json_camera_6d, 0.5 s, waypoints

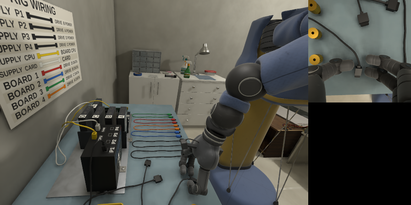R 114 263 468, -30 87 38, -2 -40 91, 23, tips 0 -23 159, 15 22 160, -15 22 160. Base. Camera 1231, 7 -91 -41
{"arm": {"position": [0.114, 0.263, 0.468], "rotation": [-0.954, -0.268, -0.135, -0.015, -0.404, 0.914], "gripper": 0.023, "thumb": [0.000, -0.023, 0.159], "index": [0.015, 0.022, 0.160], "middle": [-0.015, 0.022, 0.160]}, "base": [0.000, 0.000, 0.000]}

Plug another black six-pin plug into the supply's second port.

{"arm": {"position": [0.117, 0.263, 0.468], "rotation": [-0.954, -0.269, -0.135, -0.015, -0.404, 0.915], "gripper": 0.023, "thumb": [0.000, -0.024, 0.159], "index": [0.015, 0.022, 0.160], "middle": [-0.015, 0.023, 0.160]}, "base": [0.000, 0.000, -0.001]}
